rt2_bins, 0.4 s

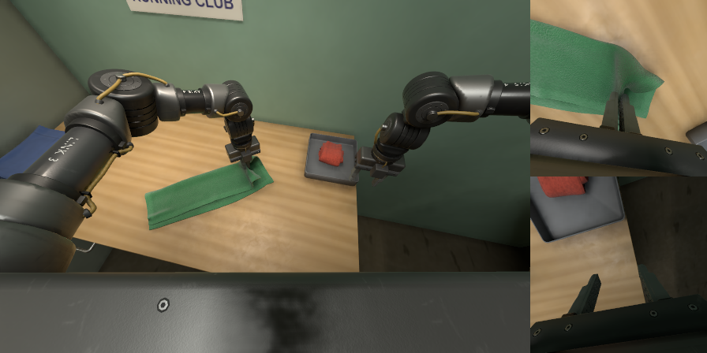R 440 -311 1013, 0 0 -100, -26 -97 0, 60. L 559 73 928, 1 -2 -100, 40 -91 2, 4. Base. Head 0 57. Camera 120 0 1531, 54 0 -84, 0 -100 0

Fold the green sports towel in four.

0 128 128 128 128 128 128 116 135 112 98 107 119 129 255 128 128 128 128 128
